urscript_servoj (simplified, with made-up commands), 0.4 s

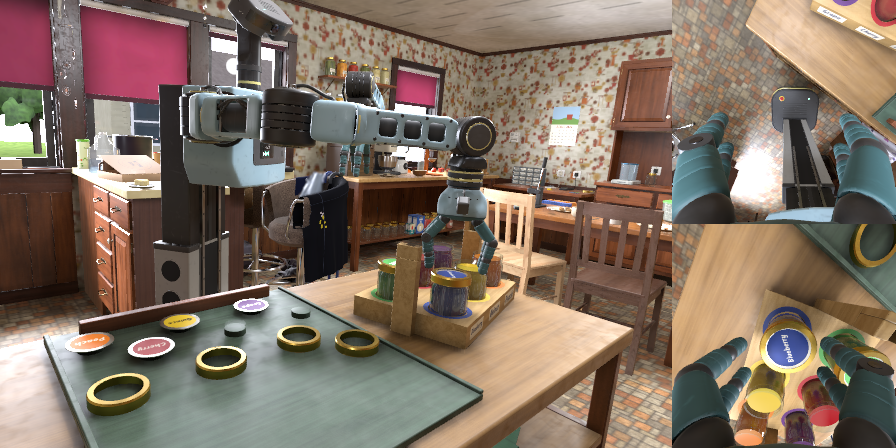R joints 90 35 -93 61 -88 88 25, 599 -266 134, 0 0 -100, -100 -1 0, 75, tips 19 -46 130, 19 46 131, -19 46 131, -19 -46 131. L joints 104 43 -80 129 -70 98 -1, 320 103 259, 0 0 -100, 0 -100 0, 112, tips 19 66 131, 19 -66 131, -19 -66 131, -19 66 131. Torso joints 740. Base. Camera 587 -1066 340, -25 95 -19, 96 27 5
right: servoj([1.5758, 0.6145, -1.6231, 1.0581, -1.5424, 1.5298, 0.4304])
right: rq_move(83)
right: set_thumb([0.019, -0.046, 0.130])
right: set_index([0.019, 0.046, 0.131])
right: set_middle([-0.019, 0.046, 0.131])
right: set_ring([-0.019, -0.046, 0.131])
left: servoj([1.8132, 0.7448, -1.3946, 2.2512, -1.2160, 1.7179, -0.0225])
left: rq_move(0)
left: set_thumb([0.019, 0.066, 0.131])
left: set_index([0.019, -0.066, 0.131])
left: set_middle([-0.019, -0.066, 0.131])
left: set_ring([-0.019, 0.066, 0.131])
set_torso([0.740])
set_base([0.000, 0.000, 0.0000])

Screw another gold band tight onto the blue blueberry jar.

right: servoj([1.5481, 0.6342, -1.6510, 1.0877, -1.5436, 1.4804, -0.0702])
right: set_thumb([0.019, -0.045, 0.130])
right: set_ring([-0.019, -0.047, 0.131])
left: servoj([1.8094, 0.7462, -1.3983, 2.2545, -1.2219, 1.7143, -0.0223])
set_torso([0.742])
